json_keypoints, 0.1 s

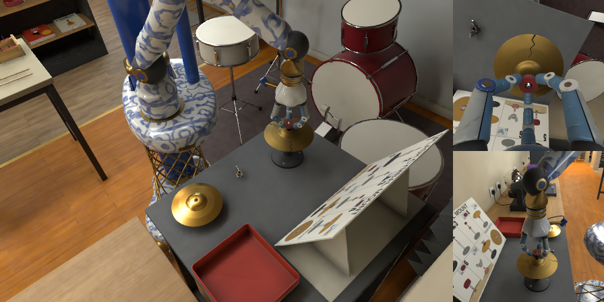R 362 349 159, 0 0 -100, -6 100 0, 28, tips 0 -21 146, 18 11 146, -20 11 146. Base. Camera 1015 -16 824, -67 16 -72, 33 94 -9
{"arm": {"points": [362.2, 349.3, 278.7, 363.2, 325.6, 158.6, 360.3, 373.3, 158.7], "thumb": [0.0, -21.3, 146.2], "index": [18.4, 11.0, 146.2], "middle": [-20.1, 11.1, 146.2]}, "base": [0.0, 0.0, 0.000]}

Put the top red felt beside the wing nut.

{"arm": {"points": [362.4, 349.6, 294.4, 362.8, 333.2, 174.4, 360.8, 365.9, 174.4], "thumb": [0.0, -12.1, 142.6], "index": [6.3, 4.3, 140.2], "middle": [-7.5, 4.7, 140.8]}}
